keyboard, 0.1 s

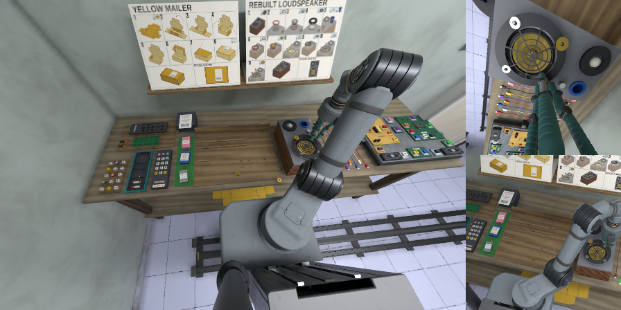R 417 622 502, 0 100 0, -94 0 35, 22. Base. Camera 1614, 0 85 53, 100 0 0

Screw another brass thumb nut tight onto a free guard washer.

> q5 x9
